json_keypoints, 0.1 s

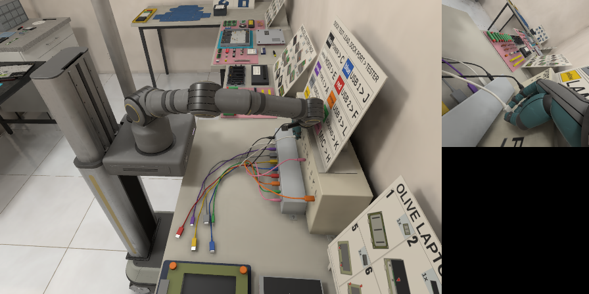R 572 64 137, 8 3 -100, -8 100 3, 6, tips 13 30 104, 17 49 105, 0 48 104. Base. Camera 390 -709 776, -10 74 -67, 100 8 -5
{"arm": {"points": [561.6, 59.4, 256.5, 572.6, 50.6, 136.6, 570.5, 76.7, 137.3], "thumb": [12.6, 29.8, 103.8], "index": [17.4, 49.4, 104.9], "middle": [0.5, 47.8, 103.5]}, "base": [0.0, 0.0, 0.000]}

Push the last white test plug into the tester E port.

{"arm": {"points": [568.3, 68.8, 257.6, 580.2, 53.4, 138.8, 578.7, 73.3, 137.7], "thumb": [15.9, 56.2, 90.7], "index": [17.2, 34.8, 98.8], "middle": [4.4, 36.3, 97.9]}}
